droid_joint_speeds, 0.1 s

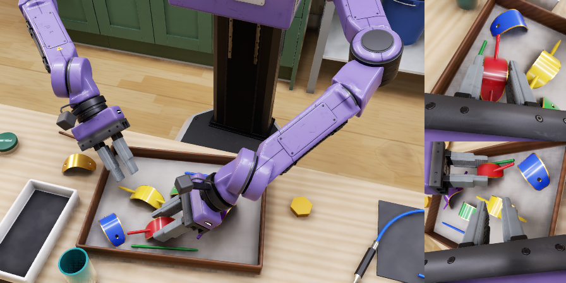R joints 81 38 91 87 85 39 7, 639 -30 84, 42 66 -62, 54 -73 -42, 22. L joints 83 31 81 63 119 40 -62, 700 74 38, 38 -68 -63, -87 -49 -1, 34. Torso joints 650. Camera 1045 309 768, -60 -23 -77, -35 94 0

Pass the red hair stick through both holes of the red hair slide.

[0.01, -0.03, -0.03, -0.03, 0.00, 0.03, -0.19, 0.77, -0.01, 0.02, 0.00, 0.03, 0.00, -0.02, -0.01, 0.50, 0.000]
